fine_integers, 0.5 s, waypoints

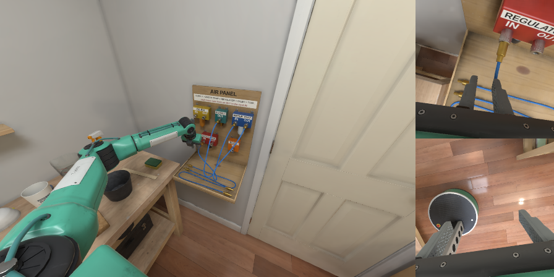R 370 -443 306, 0 0 -100, 0 -100 0, 110. L 750 419 163, 42 4 -91, 12 -99 1, 25. Base. Head 26 32. Camera 135 39 668, 77 37 -53, 43 -90 0
36970,-44311,30580,-31404,1,30,11000,75004,41905,16329,-30445,-1914,-6779,2457,0,0,0,4464,5504

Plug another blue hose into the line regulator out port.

37012,-44299,30578,-31405,1,16,11000,70617,46406,13324,-28497,-8296,-6314,2457,24,-1,-3,4459,5505
